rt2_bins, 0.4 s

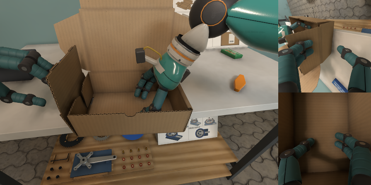R 448 -58 803, 11 46 -88, 99 -7 8, 49, tips 0 -34 145, 12 33 147, -12 33 147. L 428 145 879, 8 -70 -71, 11 71 -69, 58, tips 0 40 146, 12 -36 146, -12 -35 146. Base. Head -8 39. Camera 192 -12 1046, 77 -11 -63, -14 -99 0

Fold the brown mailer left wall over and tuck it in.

0 128 128 128 128 128 128 142 128 128 128 128 128 128 128 128 128 127 102 127 116 123 118 113 128 139 129 128 113 130 128 117 129 128 128 128 128 128
